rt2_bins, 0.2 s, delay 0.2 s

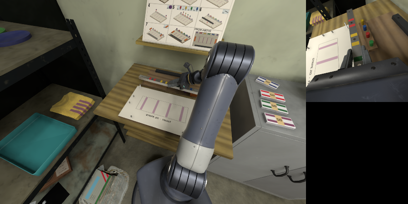R 551 -145 93, 53 65 -54, 78 -63 0, 26. Base. Camera 16 131 601, 63 -18 -76, -28 -96 0

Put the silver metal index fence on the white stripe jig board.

0 126 130 125 128 128 129 255 128 128 128
